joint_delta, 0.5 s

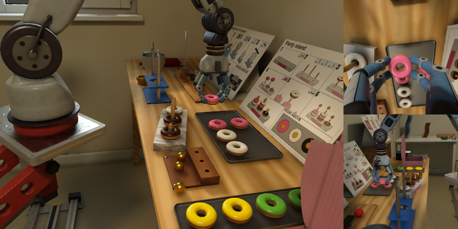R joints 28 32 111 0 35 17, 745 -245 84, 2 -1 -100, 71 -71 1, 40, tips 18 -28 146, 18 28 146, -18 27 146, -18 -28 147. Torso joints 398. Base. Camera -20 -662 402, 72 56 -41, 62 -79 2

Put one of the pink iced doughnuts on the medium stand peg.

R457360674501469630485t500502500i500496499m500496499r500504499 B500500500
